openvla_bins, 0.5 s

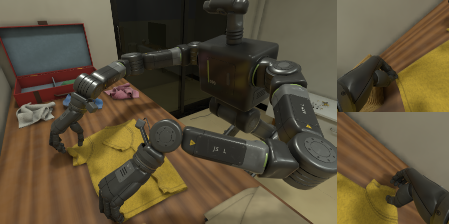R -342 120 645, 0 86 51, -84 28 -47, 39, tips 15 20 124, 21 74 126, 4 73 126, -12 74 122, -27 76 109. L -125 229 443, -13 89 43, 85 -12 51, 0, tips 13 -49 122, 22 -46 124, 5 -52 127, -13 -47 121, -27 -49 109. Base. Camera 471, 0 -86 -51

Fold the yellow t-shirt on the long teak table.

128 140 135 128 128 128 102 128 128 128 128 128 128 128 128 128 128 128 128 128 128 128 128 128 128 128 128 128 0 128 128 128 128 128 128 128 128 128 128 128 128 128 128 128 128 128 128
